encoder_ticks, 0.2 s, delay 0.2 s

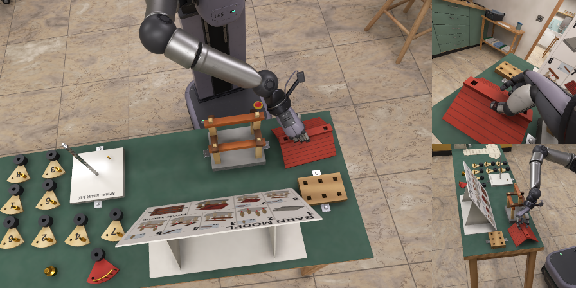R joints 115 17 52 97 59 32 -61, 561 98 68, 3 49 -87, 100 -6 0, 18, tips 12 18 105, 13 61 106, 5 36 62, -8 34 56. Torso joints 680. Base. Camera 946 -204 958, -44 5 -90, 29 95 -9
3355,2236,2644,3148,2724,2409,1359,18,12,18,105,13,61,106,5,36,62,-8,34,56,680,0,0,2048

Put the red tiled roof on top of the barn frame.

3341,2236,2643,3146,2699,2409,1376,18,12,18,105,12,61,106,5,36,62,-8,34,56,680,0,0,2048
